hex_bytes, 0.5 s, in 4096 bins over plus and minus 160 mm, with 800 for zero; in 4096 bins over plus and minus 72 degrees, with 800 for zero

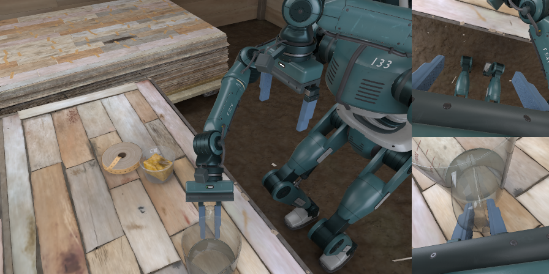R 9 633 388, 1 66 -75, -100 0 -2, 22. L 158 369 515, 0 100 0, -48 0 88, 110. Camera 1438, 0 66 76, 100 0 0

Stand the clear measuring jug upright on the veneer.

9C680A62C7FC7F9808FFF800800800800800800000
